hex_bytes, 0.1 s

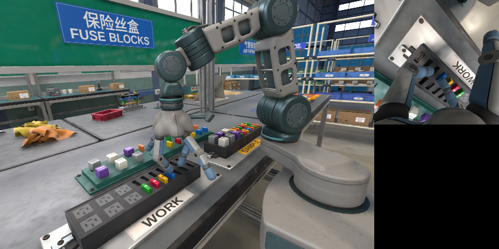R -44 250 449, -1 100 -1, -68 -1 -73, 22, tips 0 -22 157, 124 0 138, 0 19 157, -124 0 138. Base. Camera 326, -1 29 96, 100 4 0

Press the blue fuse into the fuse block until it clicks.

7677E277C800800800CD2800800800800800800800800800800800800800800800
